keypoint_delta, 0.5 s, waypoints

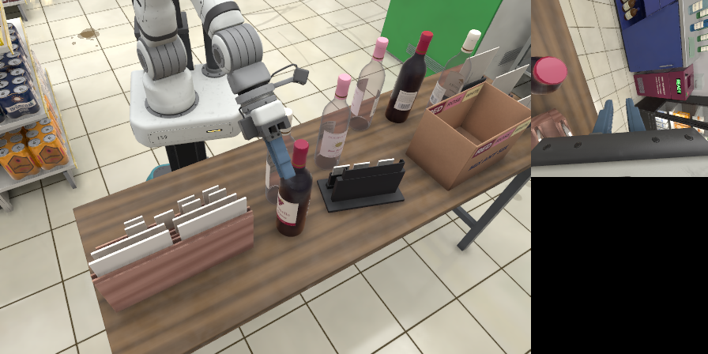R 48 502 431, 39 71 -58, 21 -69 -70, 20. Camera 822, 2 77 64, 100 -2 0

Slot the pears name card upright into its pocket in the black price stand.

R344508438417541565435569553
